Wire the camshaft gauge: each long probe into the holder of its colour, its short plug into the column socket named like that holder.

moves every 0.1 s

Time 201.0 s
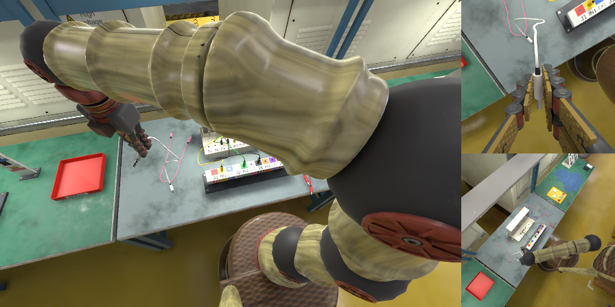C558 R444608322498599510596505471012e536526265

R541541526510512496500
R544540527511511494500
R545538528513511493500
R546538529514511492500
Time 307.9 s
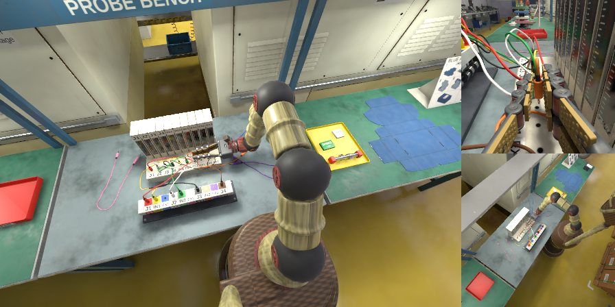C559 R461699369402512483482498598012e534591348

R502504497499500500500
R501504497
R499503498
R498502498
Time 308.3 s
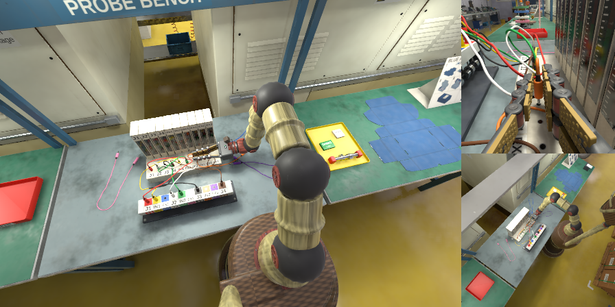C559 R461701369402511482482499598012e534593349

R498502498
R499502499
R501502499
R501501499
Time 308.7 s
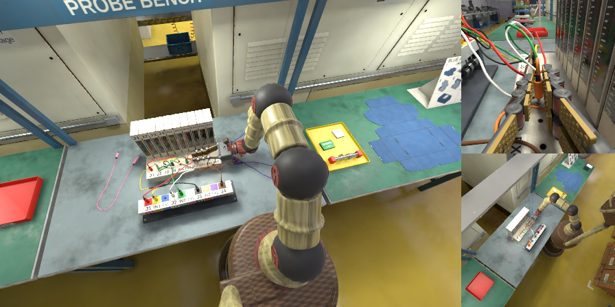C559 R460702369402511482482499598012e533594349

hold
hold
R501500499
R501501499
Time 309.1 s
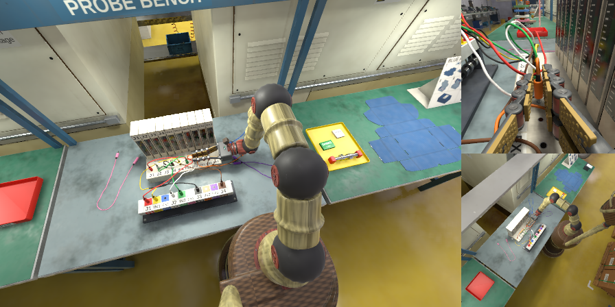C558 R460703368402511483482499598012e533595349

R501504499
R501507499
R501510499
R501511499
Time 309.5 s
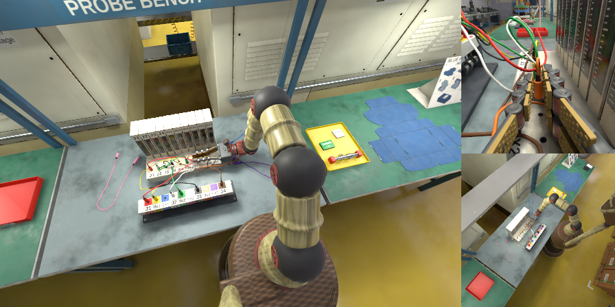C558 R460705369402511482482499598012e533597351

R501509499
hold
hold
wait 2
R501502499
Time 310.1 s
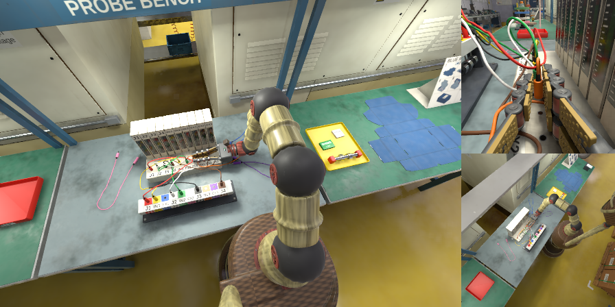C558 R460706370402509482482498598012e532599352

R501498499
R501497499
hold
hold
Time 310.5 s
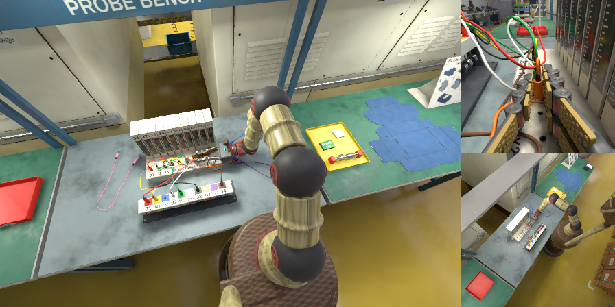C558 R460705369402511482482499598012e533597350

R501498499501500500511
hold
hold
R502498499500500500500
R508494500
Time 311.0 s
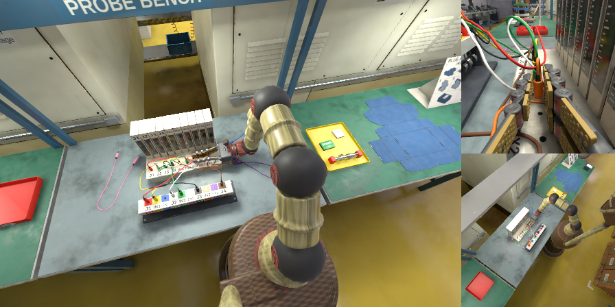C559 R460705368402512482482498598017e533597350

R513488501
R516476502
R515468502500500499516
R513473501502498491500
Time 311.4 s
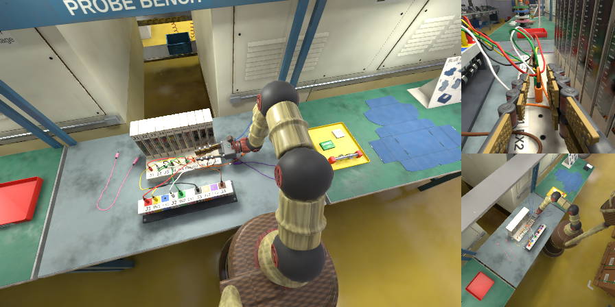C559 R465698369402512483483499598026e537590347

R511485501504496482500
R515493502505495473500
R522498503506494469500
R529500505507494466500
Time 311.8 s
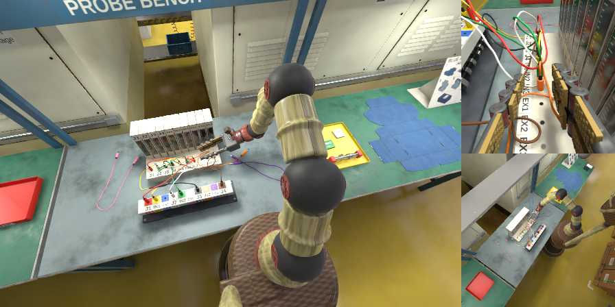C558 R472694370412544479476499597039e538570337

R535504506508494466500
R540505508509495466500
R544508509509495466500
R547509511510494466500
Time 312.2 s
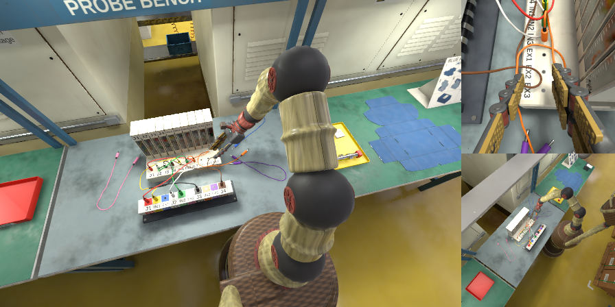C558 R487697373443580481470501595039e536556326

R550510514512494466500
R553512516514494467500
R555513517516493469500
R551517516516491473500
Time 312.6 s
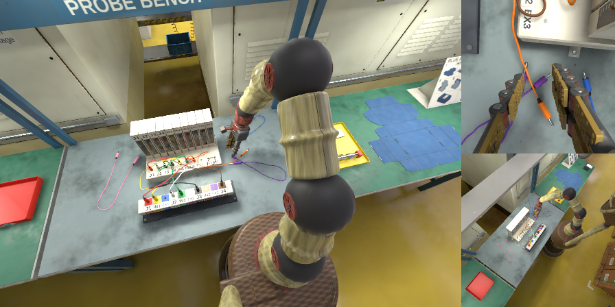C558 R508702379484599495462499593039e533550321

R543519515516489478500
R528521510513489484500
R515518505509491490500
R506512501504494495500
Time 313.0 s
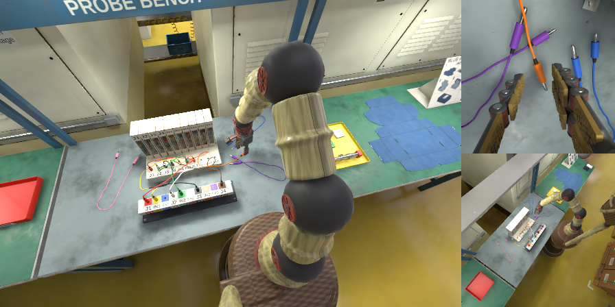C558 R519709384505599511450493586039e530552322

hold
hold
hold
hold
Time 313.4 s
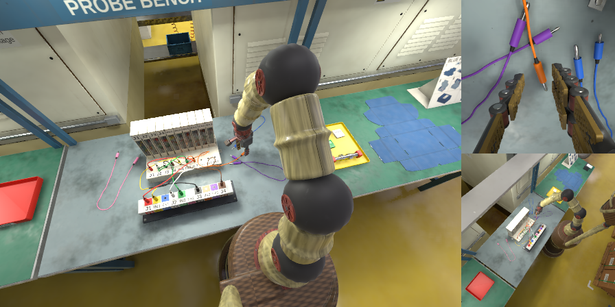C558 R520711385508599513447493584039e529553323

hold
hold
R501499498
hold
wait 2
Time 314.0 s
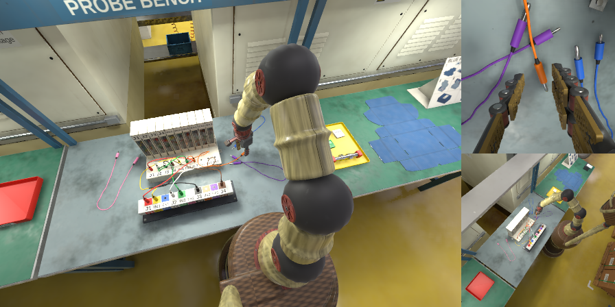C558 R520711384508599513447493584039e529553322

R501500499500493500500
R501500499501487500500
R501500499501483500500
R500499500501484500500
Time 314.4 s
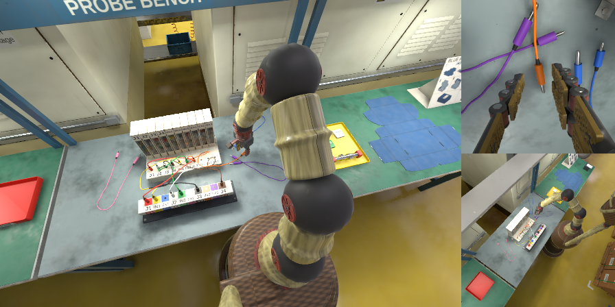C558 R520712384506599515435493576039e530553322

R501499500500489500500
R501499500
hold
hold
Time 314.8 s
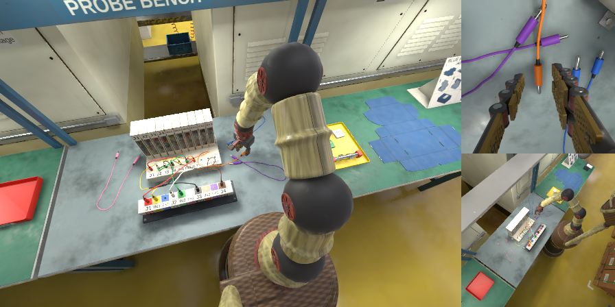C558 R520712384504599515428493569039e530553323

hold
R501506500500500500482
R501514501
R501519501
R502517502500501500500
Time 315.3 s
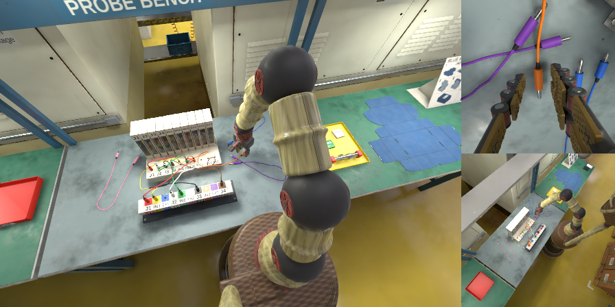C558 R520717385505599515428493569033e529556326

R502515501
R502511501
R501507501
R501504500
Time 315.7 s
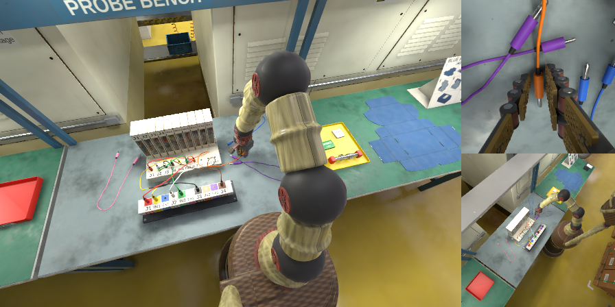C558 R521722386505599515429493570021e529560329

hold
R501501499500499500486
hold
hold
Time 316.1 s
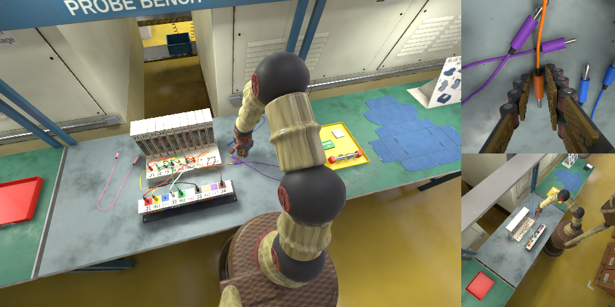C558 R520723386505599515428493569021e529561330

hold
hold
hold
hold
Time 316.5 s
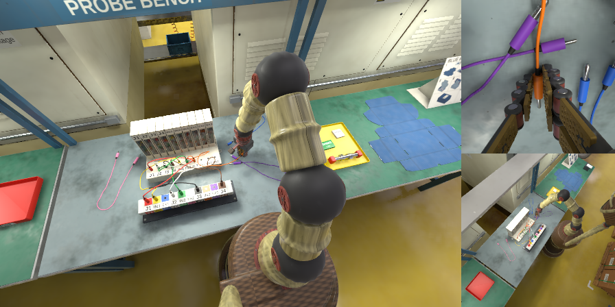C558 R520723386505599515428493569012e529561330

hold
hold
hold
hold
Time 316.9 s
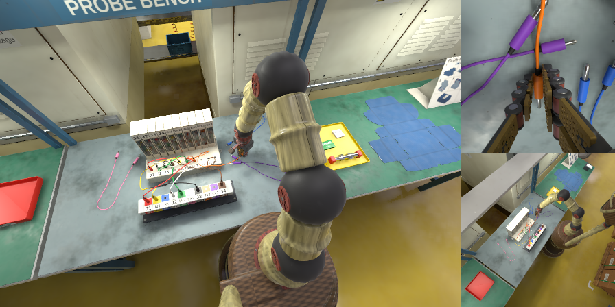C558 R520723386505599515428493569012e529561330

hold
R501497499
R501492499
R501482499
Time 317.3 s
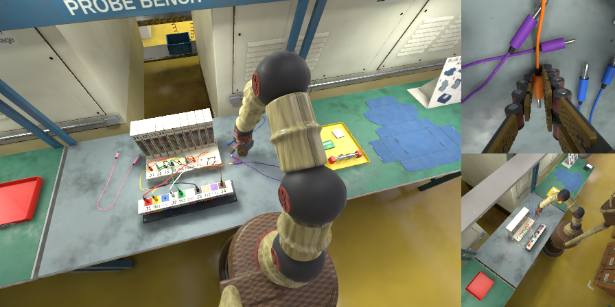C559 R520721386505599515428493569012e529560329

R501473498500499500500
R500463496500491499500
R498457494500483499500
R494449487499475498500
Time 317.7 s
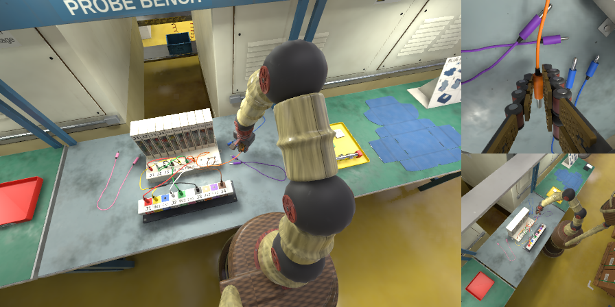C558 R520709384504599516420494560012e531551321

R491443481497472498500
R488441475495471498500
R486442471493471498500
R484445468491472498500
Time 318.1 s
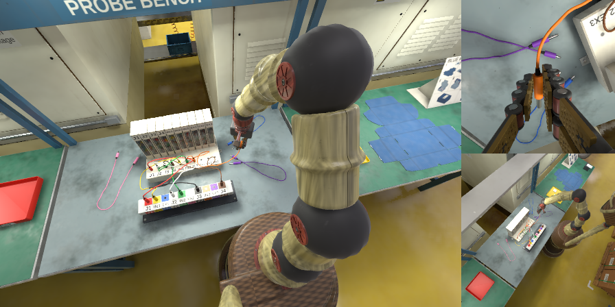C558 R514684374501599511402499520012e533537303

R484446467490472497500
R483448465490472497500
R482448464490473496500
R481449462489473495500
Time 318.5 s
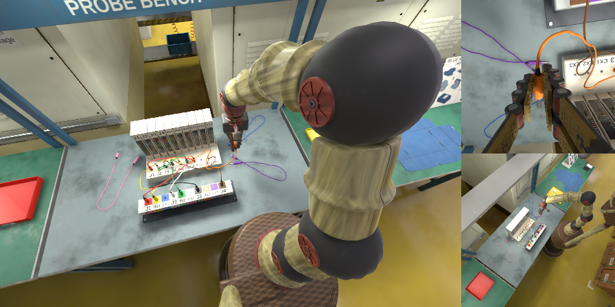C558 R507663360504600500402504482012e535529287

R481450461488472493500
R481452460488471492500
R480453460488471491500
R480455461488471490500
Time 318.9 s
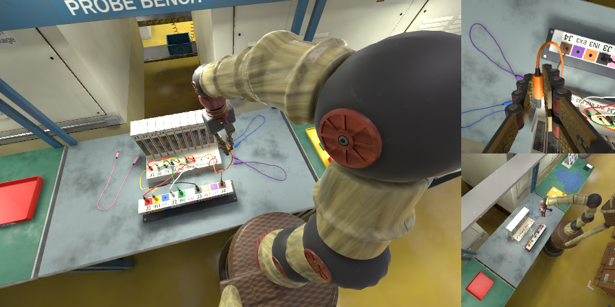C558 R499644345518598489418509444012e536525276

R480459462488470489500
R481464464488470487500
R481469466489470486500
R482475469491471485500
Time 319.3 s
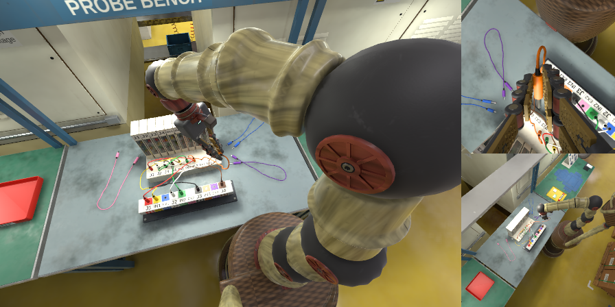C558 R491630331540591488450511414012e533525272

R484481473492471485500
R485488477493471485500
R486494480494471485500
R488502484496471484500
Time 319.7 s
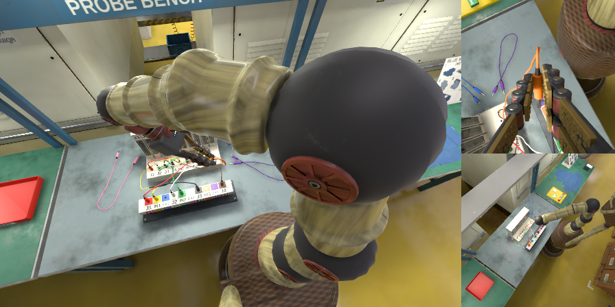C558 R485627322561579502491509401012e525526272

R489507487498470484500
R491514491499470484500
R492520494500470485500
R494527498501470486500
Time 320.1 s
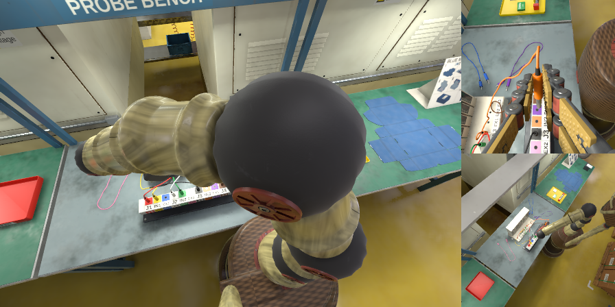C558 R481633319571564530534506406012e515529270

R495531500503470486500
R495536502505470487500
R496541503506470488500
R497545504507469490500
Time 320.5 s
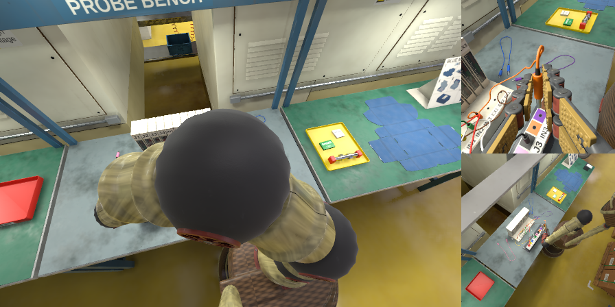C558 R479649321562547563570501429012e503534267

R498547505508469491500
R498549504509469492500e457529486
R498550504510470493500e451537485
R499548503511471495500e451543485
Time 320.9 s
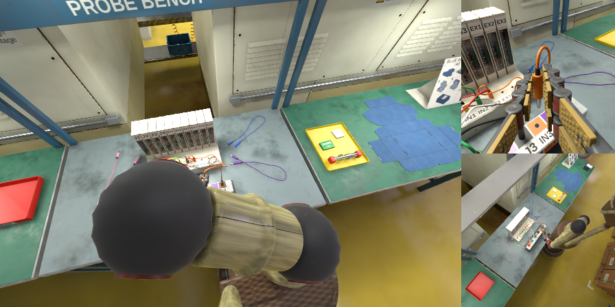C558 R477669323534530589594499465012e487546261

R500543502510474497500e455546486
R501532501507480499500e466541489
R501522500505487500500
R502511500502493501500
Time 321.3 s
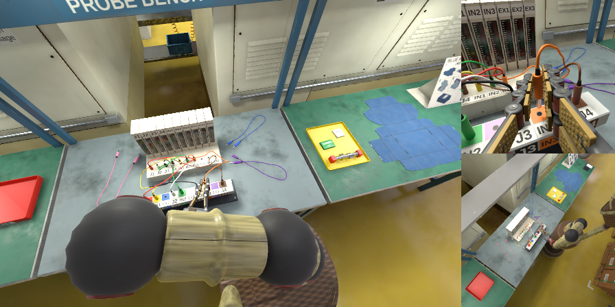C558 R477681324511520597599499489012e472561257

hold
hold
hold
hold
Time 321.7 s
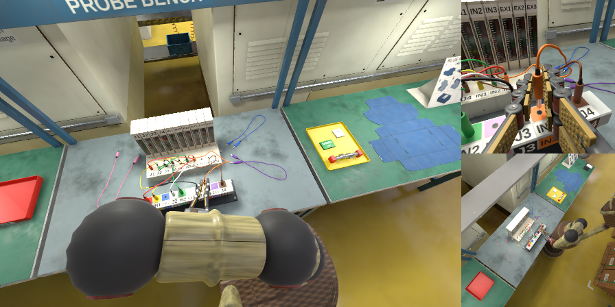C558 R477681324510521597600499490012e471562257

hold
hold
R501498500501500500500
hold
hold
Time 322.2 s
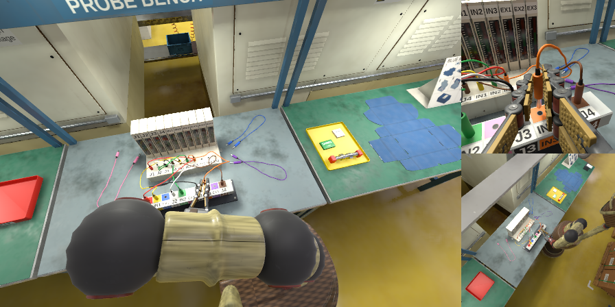C558 R477681324510520598600499490012e471563257

R501498499
hold
hold
R502502497500500499500
R502505496501500499500
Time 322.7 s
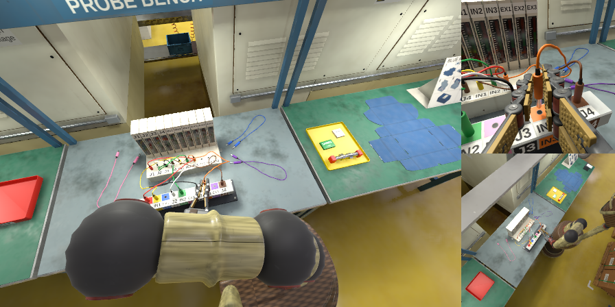C558 R477682324510520597600498490012e471563256

R502505497
R501503499
R502502501
R502502501
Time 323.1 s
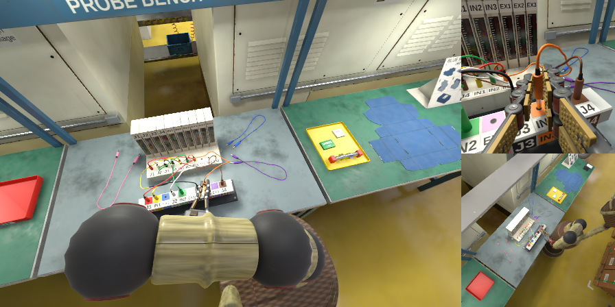C558 R477683324510519598600498490012e469566256

R501503500
R501505499
hold
hold
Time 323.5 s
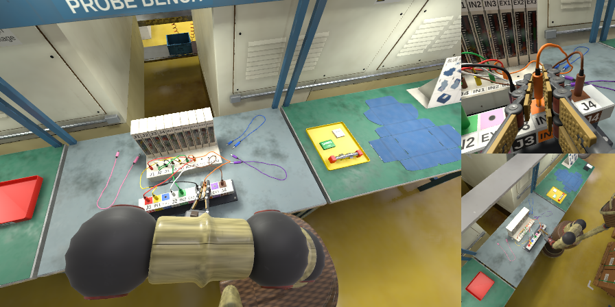C558 R477685324510519598600498490012e467568256

R502498499499500500500
hold
hold
R501499499
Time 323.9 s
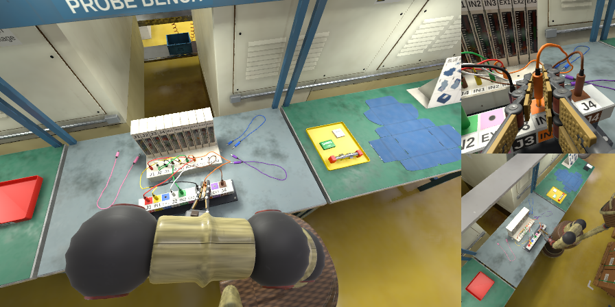C558 R477685324510520598600499491012e468568256

R501501499
R501504499
R502507499
R502510499
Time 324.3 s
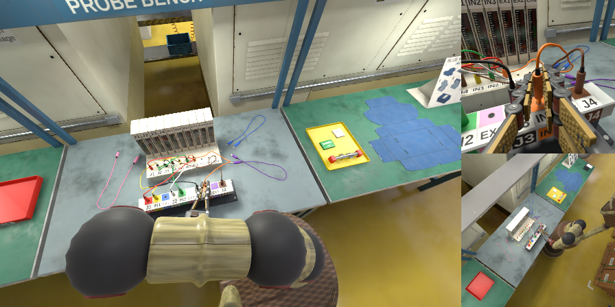C558 R477687324510519598600499490012e466570256

R502512499
R502511499
R502513500
R502511500
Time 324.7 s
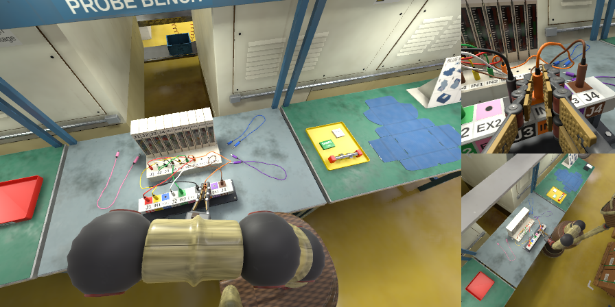C558 R477690324510517598600499490012e463574256

hold
hold
R502501499
R502498499
R502497499
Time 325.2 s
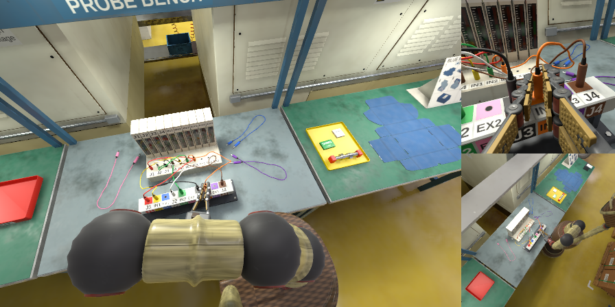C558 R477690324510519598600499490012e464573256

hold
hold
R502497498500500500511
R502498498
hold
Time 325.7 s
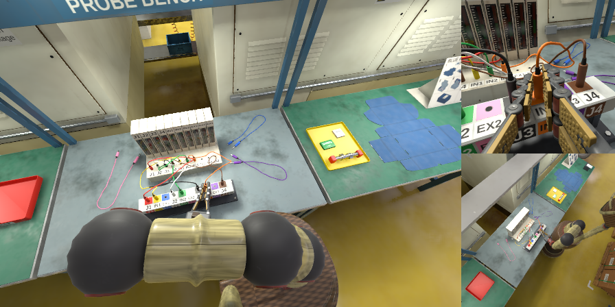C558 R477690324510520598600499490013e465573256

hold
hold
hold
hold
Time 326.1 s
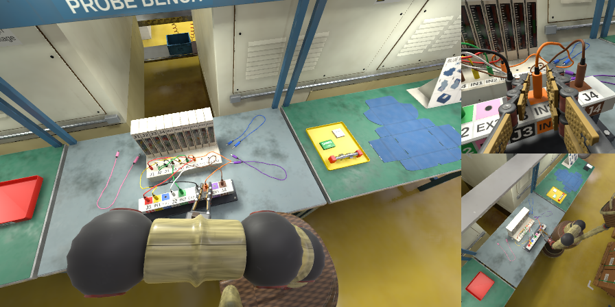C558 R477690324510520598600498490023e464573256

hold
R501496496
R500491490
R499482486
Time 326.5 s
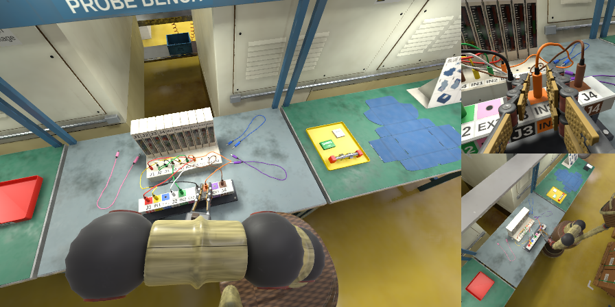C558 R477689322510520598600498490023e466571254

R499471485
R501464488498504500516
R505460494495512500500
R511461506490520500500
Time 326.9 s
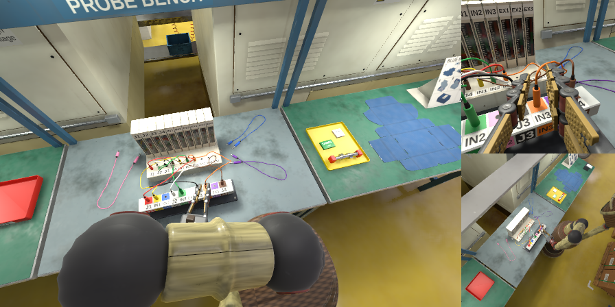C558 R477676318516523596599498484023e476557253

R517462520486524501500
R523468534482525502500
R527475544481525505500
R528484550481523507500
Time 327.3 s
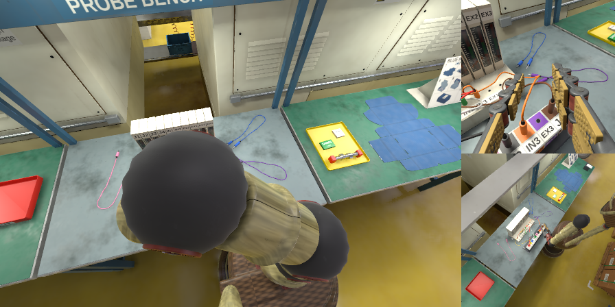C558 R485664329544545578588493454039e498538268

R526491553481521509500
R524498554482518510500
R523503555484517512500
R522509555485515513500
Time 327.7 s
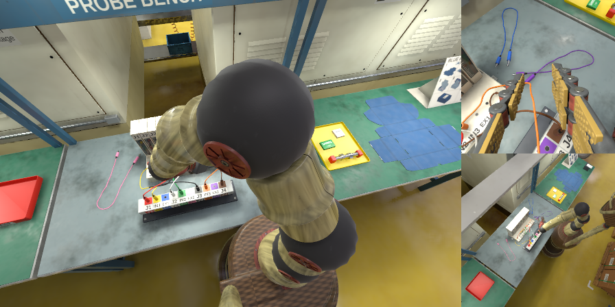C558 R493663348554566552576489436039e511533282

R520513556486514514500
R518517556486513515500
R517520555487512515500
R516524553488511516500
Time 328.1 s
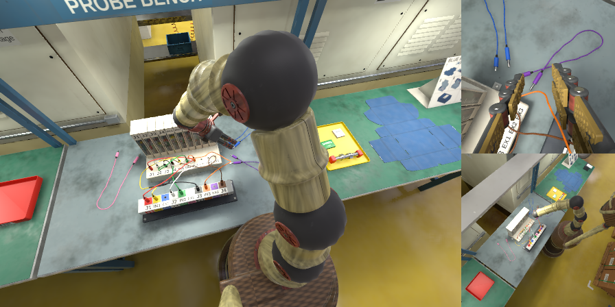C558 R501670373545586522562488423039e516536298

R515528551489509517500
R513531550490508518500
R511535548490507518500
R510539544490506518500
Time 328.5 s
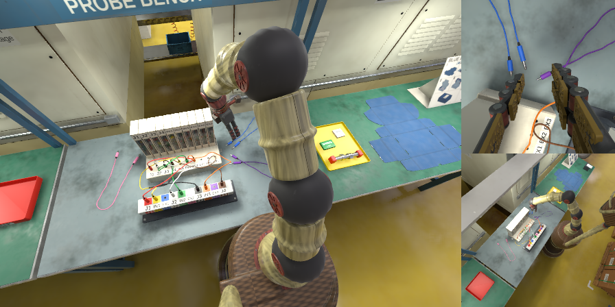C558 R506682393524597503555489417039e520545319

R508544540490505519500
R506547533490503519500
R504548524490501518500
R502542513492500515500
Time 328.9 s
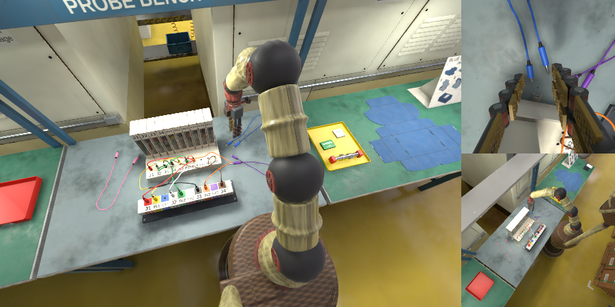C559 R508701407499599487553489416039e527562339

R500532504494499511500
R499519499497499506500
R500508497499499503500
hold
